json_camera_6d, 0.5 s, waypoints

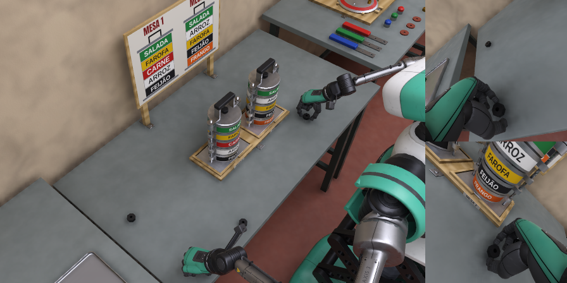R 366 -101 1637, -1 65 76, -87 -37 31, 16, tips 15 25 124, 15 69 125, 6 43 75, -10 40 66, -21 39 60. L -39 374 1235, 0 64 77, 89 34 -29, 21, tips 15 -20 124, 15 -70 125, 6 -43 74, -10 -40 66, -21 -39 59. Base. Camera 1201, 0 -65 -76
{"right": {"position": [0.366, -0.101, 1.637], "rotation": [-0.484, 0.662, -0.572, -0.875, -0.371, 0.311], "gripper": 0.016, "thumb": [0.015, 0.025, 0.124], "index": [0.015, 0.069, 0.125], "middle": [0.006, 0.043, 0.075], "ring": [-0.010, 0.040, 0.066], "little": [-0.021, 0.039, 0.060]}, "left": {"position": [-0.039, 0.374, 1.235], "rotation": [0.450, -0.684, 0.573, 0.893, 0.344, -0.291], "gripper": 0.021, "thumb": [0.015, -0.020, 0.124], "index": [0.015, -0.070, 0.125], "middle": [0.006, -0.043, 0.074], "ring": [-0.010, -0.040, 0.066], "little": [-0.021, -0.039, 0.059]}, "base": [0.000, 0.000, 0.000]}

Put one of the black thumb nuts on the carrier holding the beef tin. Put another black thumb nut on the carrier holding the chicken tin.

{"right": {"position": [0.366, -0.101, 1.637], "rotation": [-0.485, 0.662, -0.572, -0.875, -0.371, 0.311], "gripper": 0.011, "thumb": [0.015, 0.028, 0.124], "index": [0.014, 0.064, 0.125], "middle": [0.006, 0.044, 0.075], "ring": [-0.010, 0.040, 0.066], "little": [-0.021, 0.039, 0.059]}, "left": {"position": [-0.039, 0.374, 1.235], "rotation": [0.450, -0.684, 0.574, 0.893, 0.344, -0.291], "gripper": 0.000, "thumb": [0.015, -0.034, 0.123], "index": [0.016, -0.058, 0.124], "middle": [0.006, -0.043, 0.073], "ring": [-0.010, -0.040, 0.064], "little": [-0.021, -0.039, 0.058]}, "base": [-0.001, 0.000, 0.000]}
